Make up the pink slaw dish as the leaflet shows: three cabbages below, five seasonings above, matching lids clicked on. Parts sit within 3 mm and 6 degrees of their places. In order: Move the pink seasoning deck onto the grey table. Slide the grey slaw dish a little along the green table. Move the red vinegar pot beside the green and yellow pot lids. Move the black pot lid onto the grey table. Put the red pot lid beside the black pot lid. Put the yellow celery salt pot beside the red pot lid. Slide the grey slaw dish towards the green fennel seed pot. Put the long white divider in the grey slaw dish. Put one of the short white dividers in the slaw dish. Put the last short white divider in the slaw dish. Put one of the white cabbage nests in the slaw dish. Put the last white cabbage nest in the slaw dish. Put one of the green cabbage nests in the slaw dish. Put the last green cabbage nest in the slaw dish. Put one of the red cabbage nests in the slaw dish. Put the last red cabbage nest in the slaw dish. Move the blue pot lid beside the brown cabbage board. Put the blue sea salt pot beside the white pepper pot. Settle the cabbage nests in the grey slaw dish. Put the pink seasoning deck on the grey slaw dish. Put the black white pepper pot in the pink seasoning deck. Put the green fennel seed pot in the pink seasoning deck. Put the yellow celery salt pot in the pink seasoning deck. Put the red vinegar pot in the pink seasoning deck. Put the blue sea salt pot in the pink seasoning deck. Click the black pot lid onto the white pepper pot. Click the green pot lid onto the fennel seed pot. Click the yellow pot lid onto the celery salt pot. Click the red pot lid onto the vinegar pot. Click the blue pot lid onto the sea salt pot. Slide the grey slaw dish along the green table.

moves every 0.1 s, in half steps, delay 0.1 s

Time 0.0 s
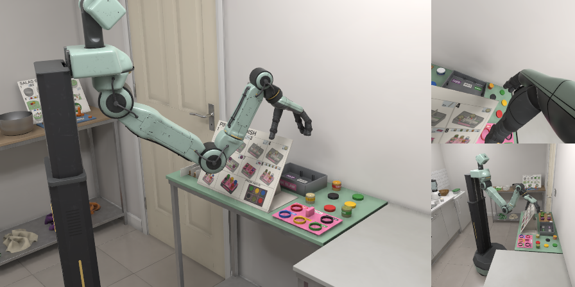C519 R566650698500600500593500536115t519487648i527625649m505626650r484626645e491663673

hold
R500496500
R500484500e500484500
R500468500e500468500
R500454500e502458501
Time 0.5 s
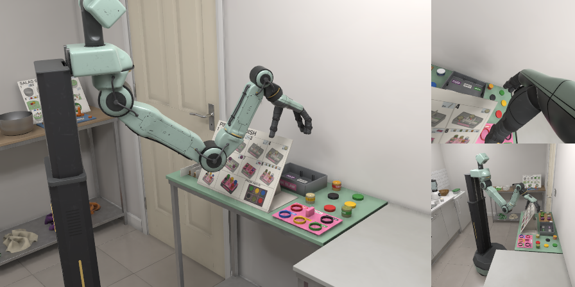C519 R566647698500600500593500536115t519487648i527625649m505626650r484626645e491661673

R498450499e504454500
R500456500e502456501
R500460500e500460500
R500462500e500462500
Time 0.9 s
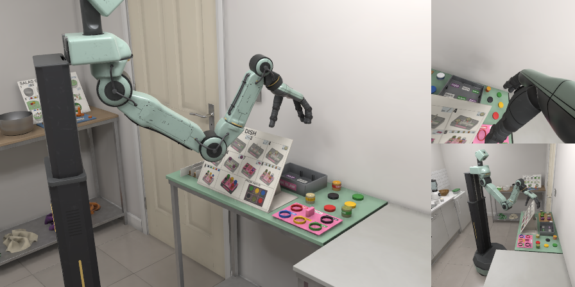C519 R566637698500600500593500536115t519487648i527625649m505626650r484626645e492651673

R500462500e500462500
R500462500e500462500
R500462500e500462500
R500468500e496466500
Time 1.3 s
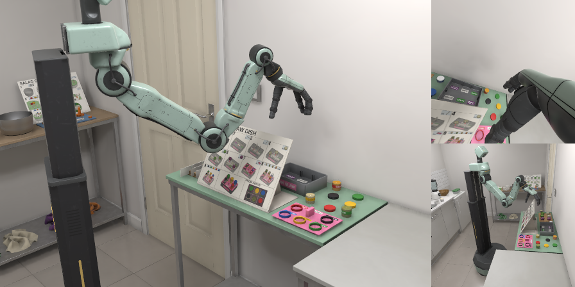C519 R566628698500600500593500536115t519487648i527625649m505626650r484626645e492643673

R500482500e492478498
hold
hold
R500500500
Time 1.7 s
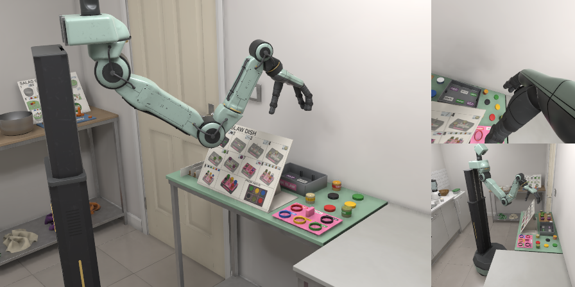C519 R566625698500600500593500536115t519487648i527625649m505626650r484626645e491638673

hold
hold
B500500498
B500500492
B500500483
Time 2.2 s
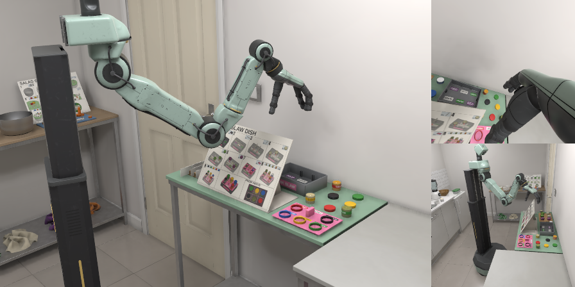C519 R566625697500600500593500536115t519487648i527625649m505626650r484626645e491638672

B500500475
R500500496 B500500467
B500500460
B500500454
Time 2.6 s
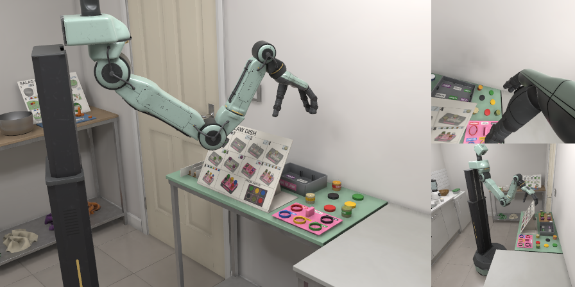C519 R569625685500600500596500529115t519487648i527625649m505626650r484626645e492638665

R501500498 B500500449
B500500445
B500500441
B500500438
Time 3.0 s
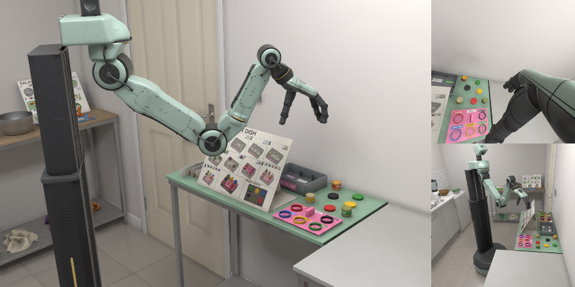C519 R572625656500600500599500514115t519487648i527625649m505626650r484626645e494638649

B500500436
B500500435
B500500435
B500500437
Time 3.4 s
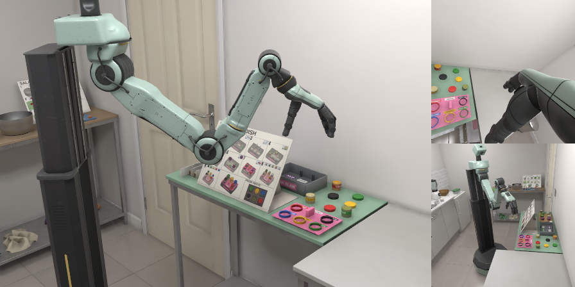C519 R570625621500600500600500494115t519487648i527625649m505626650r484626645e492638629

B500500439
B500500443
B500500447
B500500452
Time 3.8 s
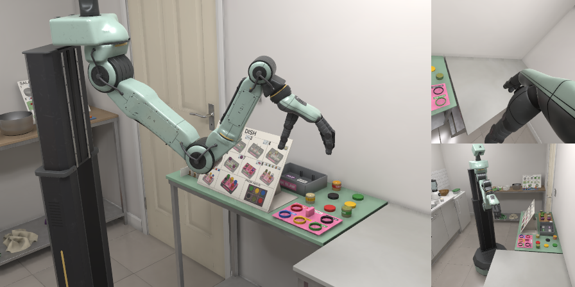C519 R561625588500600500597500475115t519487648i527625649m505626650r484626645e486638611

B500500458
B500500465
B500500472
B500500480
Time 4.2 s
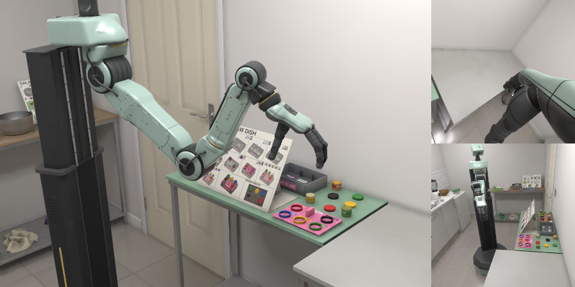C519 R551625566500600500593500462115t519487648i527625649m505626650r484626645e480638599

R501500504 B500500488
B501500497
B505500507
R502500501 B513500520
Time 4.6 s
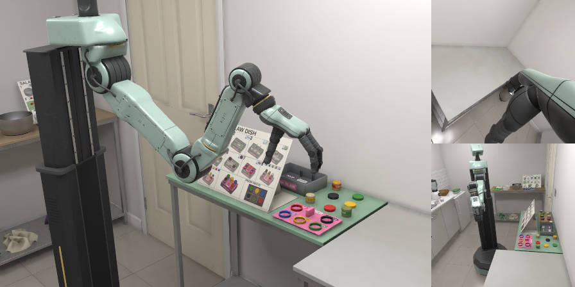C519 R548625560500600500591500458115t519487648i527625649m505626650r484626645e478638596

B522501532
R509504502 B529501542
B535501549
B539502555
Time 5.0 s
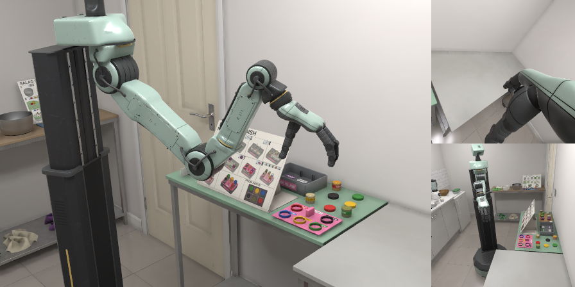C519 R564625571500600500594500467115t519487648i527625649m505626650r484626645e491638600

R500498502 B540502559
R500498504 B540502557
B538502553
R500500500 B533502548
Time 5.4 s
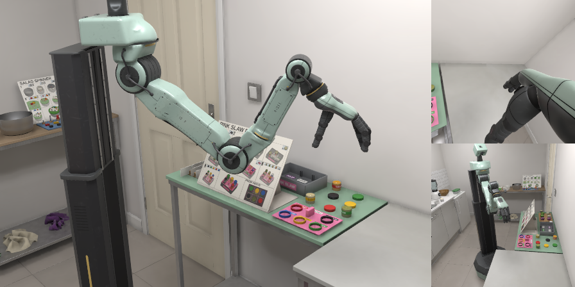C519 R592625596500600500599500484115t519487648i527625649m505626650r484626645e515638612

B527501539
B520501527
R494496497 B512501516
R495496495
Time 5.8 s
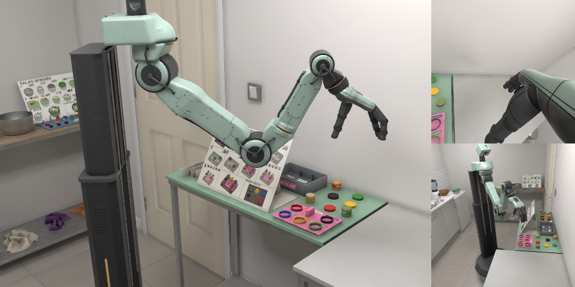C519 R609625617500600500600500496115t519487648i527625649m505626650r484626645e530638623

hold
hold
hold
hold
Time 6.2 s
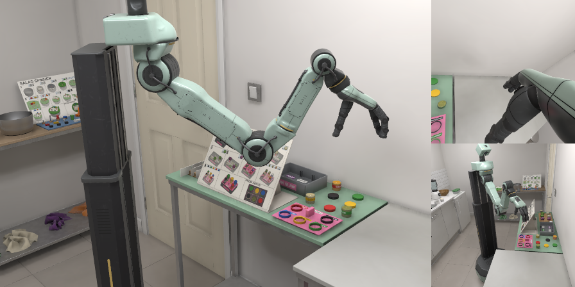C519 R610624618500600500600500497115t519487648i527625649m505626650r484626645e531638624

hold
hold
Ri501500500m501500500r500482501
Ri503500500m502500500r500449490
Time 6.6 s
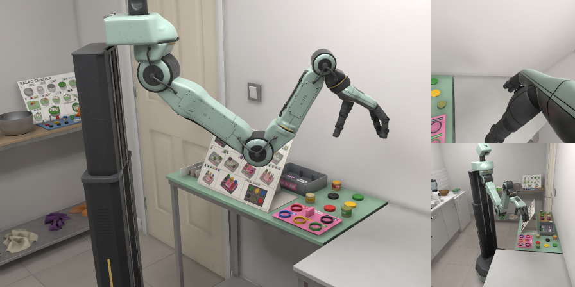C519 R610625618500600500600500497115t519487648i527625649m505626650r484626645e531638624

Rm503500500r502427457
Rr503445438
Rr503476448
Rr501497475
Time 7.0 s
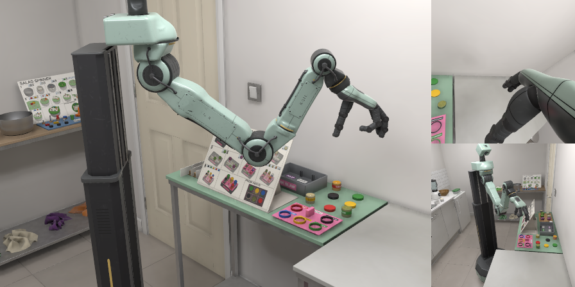C519 R610625618500600500600500497115t519487648i530625649m508626650r486551605e531638624

hold
Rt500501500i500496501m500499500
R498512514500494500500t500504501i500493501m500496500r500500499
R494530529500488500500t500507501i501490501m500492500
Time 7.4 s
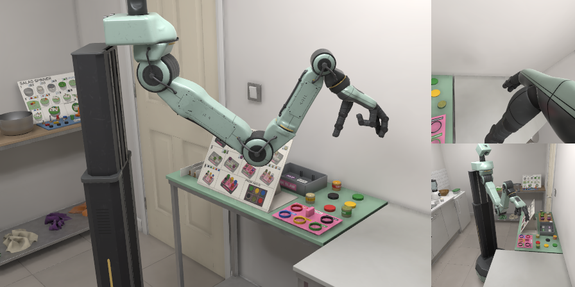C519 R610625618500600500600500497115t520487648i530624649m508626650r487548580e531638624

R489550549500480500500t500509501i501490500m500490500
R487564565500472500500t500511500i500490499m500489500
R486570571500468500500t500511500i500490500m500489500
R486574573500468500500t500511500i500490500m500489500
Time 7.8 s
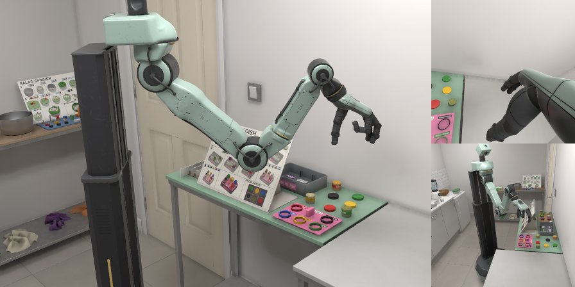C519 R608635628500600500599500512096t520498649i531610650m508615650r487548580e526645628

R486574573502470500500t500511500i500490500m500489500
R484574573502470500500t500511500i500489500m500489500
R485572571500468500500t500511500i500489500m500489500
R486572571500468500500t500510500i500495500m500489500
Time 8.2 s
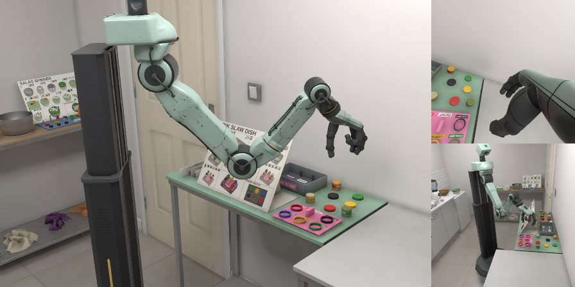C519 R605651645500600500593500536068t520512649i531597650m508600650r487548580e517654635

R486572573502470500500t500509500i500495500m500495500
R486574571502470500500t500502500m500495500
R486574571502468498500t500502500
R484572573502468498500t500503499i500498499m500497499
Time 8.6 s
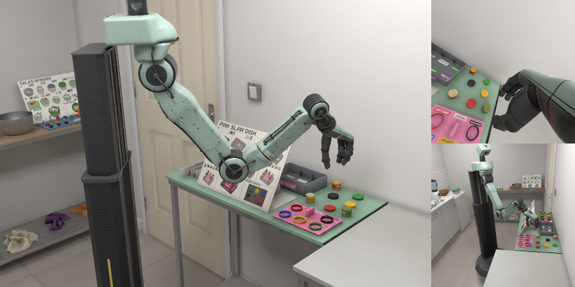C519 R602668661499600499582501558049t520522649i531590650m508591650r487548580e510659640

R485572571502468500500t499500500i500499500m500499500
R486574571500470500500t500501500i500501500m500501500
R486572571500470500500i500501500m500501500
R487568569502470500500
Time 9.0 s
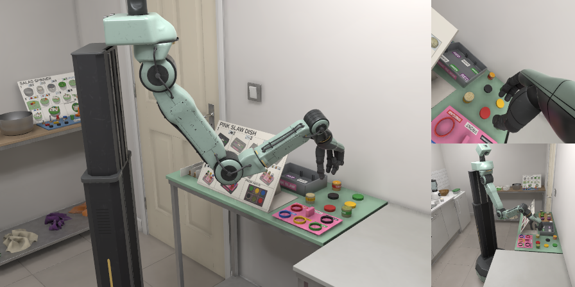C519 R599685677500600499565501576047t519523649i531588650m508588650r487548580e505662645

R489556555502476498500
R493540537502484498500
R495520520502492500500
R499506506500496500500
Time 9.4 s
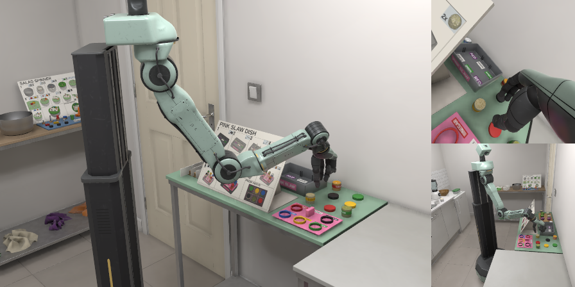C519 R597697690500600500550500587047t520523649i531589650m508589649r487548580e504662648

hold
R500498500
hold
hold
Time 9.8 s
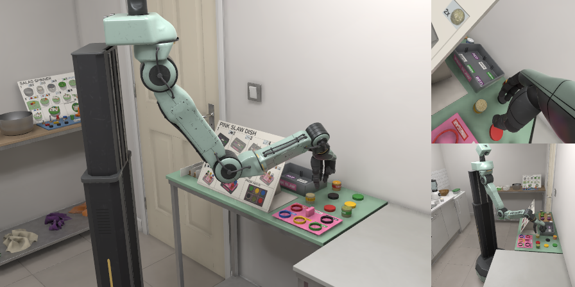C519 R597698691500600500548500588047t520523649i531589650m508589649r487548580e504662648

hold
R493502479500508500500t500497500i500503500m500503500
R484502455502514498500
R473502430502520498500t500497500
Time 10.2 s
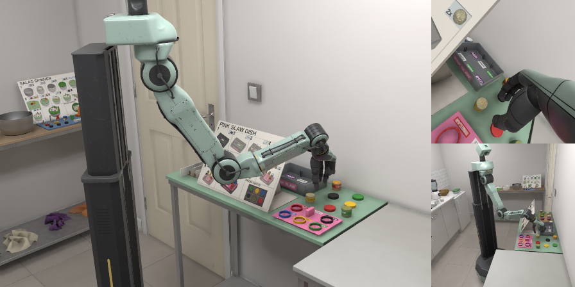C519 R595698688500600500552500586049t519522649i531590650m508591649r487548580e503663648

R468502411502526498500
R466504407502528498500
R468504411502526498500
R475504430500520500500
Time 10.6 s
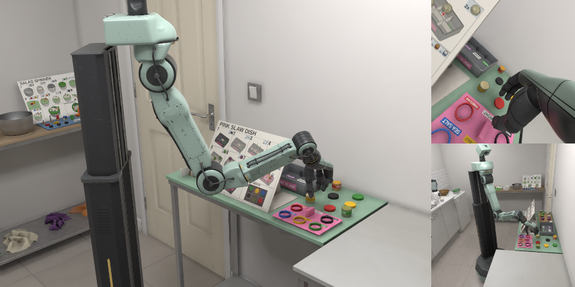C519 R588699669502600502567497574053t519520649i531592650m508592649r487548580e491669641

R484502453500514500500
R493500477
hold
hold
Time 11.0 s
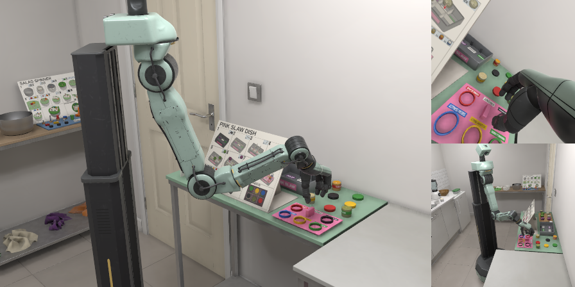C519 R585699660503600503573496568053t519520649i531592650m508592649r487548580e484672638

hold
hold
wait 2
R493520507
R488542513
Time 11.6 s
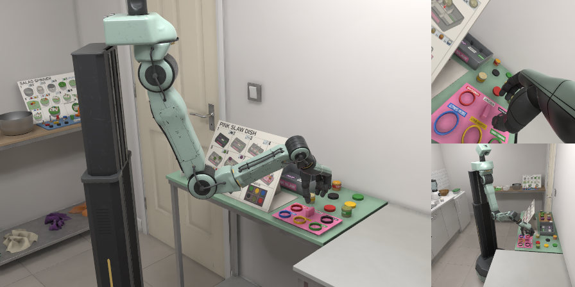C519 R585699660503600503573496568053t519520649i531592650m508592649r487548580e484672638

R486552512
R491550509
R495546505
R500536502500502500500
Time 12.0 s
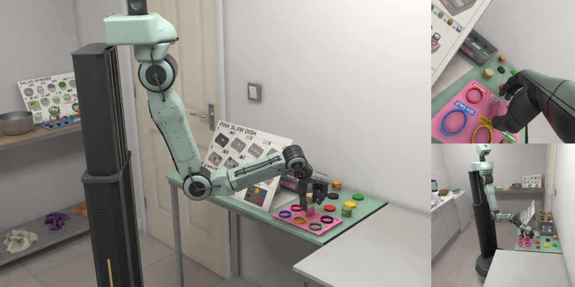C519 R583709662502600503573497568053t519520649i531592650m508592649r487548580e479673639

R498520500
hold
hold
R500500500
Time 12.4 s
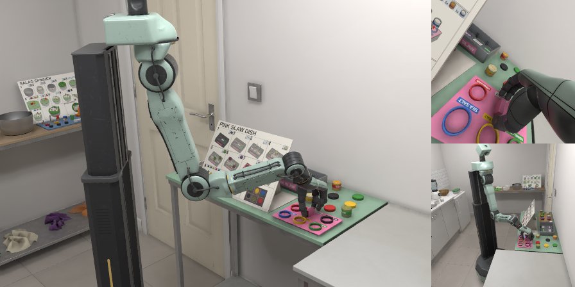C519 R582714663502600503574497567052t519521649i531592650m508592649r487548580e478674639

Rt500502500i500499500m500499500
Rt500505500i500496500m500496500
hold
Rt500504500i500496500m500496500
Rt500504500i500496500m500496500
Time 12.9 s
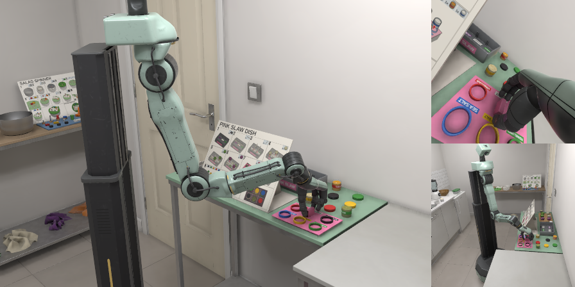C519 R582714663502600502574497567045t520525649i531589650m508589649r487548580e478674639

Ri500496500m500496500
Rt500499500i500496500m500496500
Ri500496500m500496500
Ri500496500m500496500
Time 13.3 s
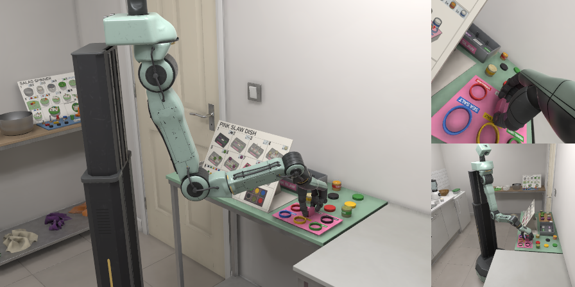C519 R582714663502600502574497567038t520527649i531584650m508584649r487548580e478674639

Ri500496500m500496500
Ri500496500m500496500
Rt500507499i500499499m500499499
Rt501517497i499496499m500496498r500500497
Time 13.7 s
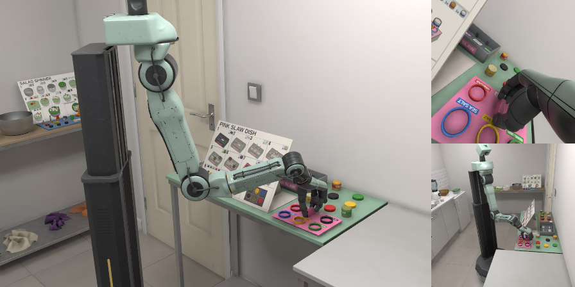C519 R582714663502600503574497567037t519524649i531580650m508580650r487548580e478674639

Rt502526494i499491498m500492497r500500496
R500496500t502525494i498489497m499489496
R500476500t502525494i498486497m499487496r500500496
R503456496500502500500
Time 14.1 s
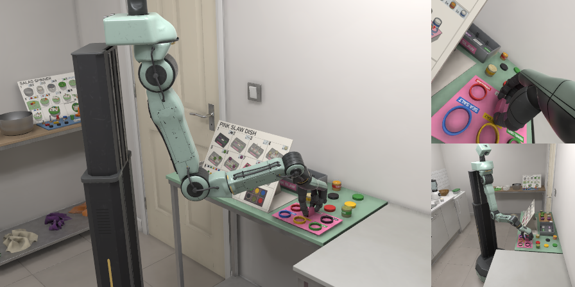C519 R582714663502600503574497567033t520529648i531581650m508581649r487548576e478674639

R509452481500514500500r500500497
R515460464500526500500t502525493i498487496r500501497
R520478454500530500500
R523494451498534500500r500501497
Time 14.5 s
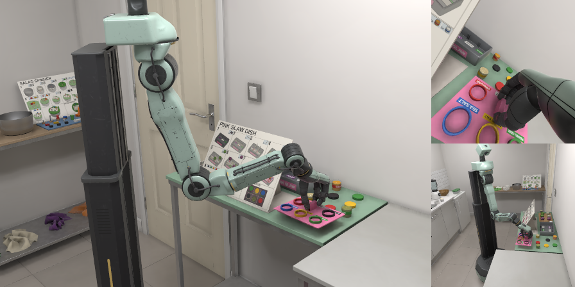C519 R584705659503600502581496559032t520529649i531580650m507579649r487549572e479673639

R525502451498536500500
R522504453500534500500r500501497
R522504453500534500500
R523502451498534500500
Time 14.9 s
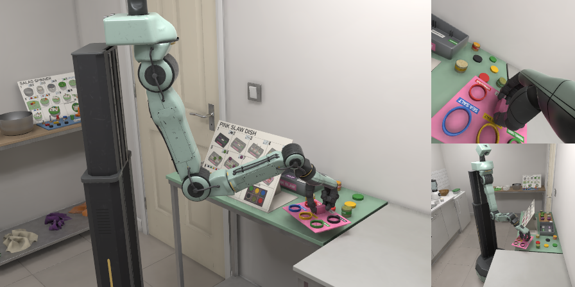C519 R589705648503600502593496536032t519529649i531580650m507579649r487550569e479673638

R523502451498534500500m501490496r500502499
R522502453498536500500
R522502453498536500500
R522502453498534500500
